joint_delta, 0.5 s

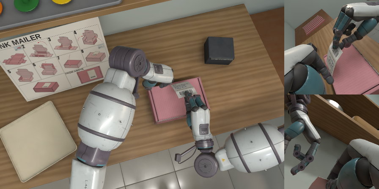R joints 128 27 -120 120 -10 -106 124, 786 -25 180, 88 -8 -46, 44 -21 87, 0, tips 22 53 153, 25 69 155, 9 56 79. L joints 119 28 -77 66 110 -82 -57, 864 80 185, 1 8 -100, 7 99 8, 15, tips 21 -33 153, 23 -83 155, 9 -54 92. Torso joints 385. Camera 619 224 1007, 26 -10 -96, -29 -96 2

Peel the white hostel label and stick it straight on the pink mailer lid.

R475495495489479496507501t502510497i501490497m500500500 L499499500498500500499501t500500500
